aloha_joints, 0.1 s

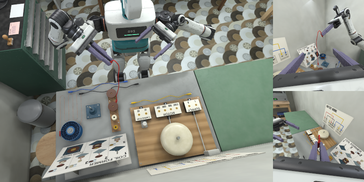R joints 117 39 -53 76 -71 92 -2, 498 -133 480, 44 66 -60, 83 -56 0, 10. L joints 87 62 -38 138 80 -50 -135, 396 60 412, 62 -78 -9, -78 -63 8, 128. Torso joints 287. Base. Camera 917 -55 1135, -37 5 -93, 10 99 1
[1.514, 1.082, -0.671, 2.413, 1.398, -0.868, -2.350, 1.00, 2.040, 0.687, -0.932, 1.329, -1.239, 1.613, -0.033, 0.08, 0.287, 0.000, 0.000, 0.000]

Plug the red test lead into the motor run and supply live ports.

[1.516, 1.080, -0.672, 2.413, 1.397, -0.869, -2.349, 1.00, 2.039, 0.689, -0.931, 1.331, -1.238, 1.612, -0.032, 0.00, 0.287, 0.000, 0.000, 0.028]
